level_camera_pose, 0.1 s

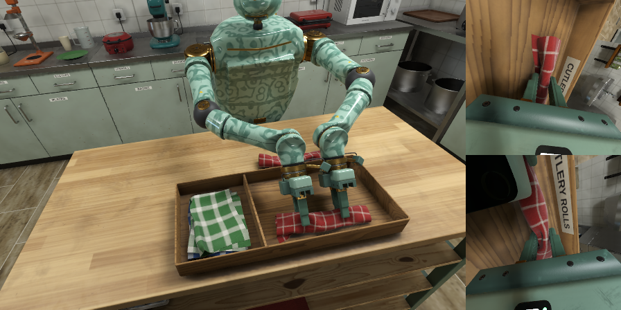R 158 573 406, 13 76 -64, 11 -65 -75, 24. L 271 574 428, 11 76 -64, 12 -65 -75, 21. Base. Camera 606, -4 63 77, 100 6 0
R540643351513576436511435425024 L568644357511576436512435425021 B500500500

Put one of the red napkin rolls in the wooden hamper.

R539642351514576437511435425030 L568643357511577437512436424031
